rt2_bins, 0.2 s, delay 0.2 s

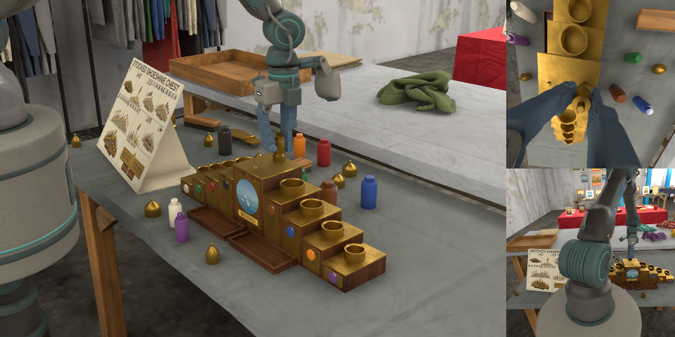R 604 -153 904, 0 0 -100, 100 7 0, 25. Base. Camera 45 -1201 1340, 39 84 -38, 90 -43 -3

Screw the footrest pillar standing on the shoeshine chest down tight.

0 125 125 128 128 127 39 255 128 128 128
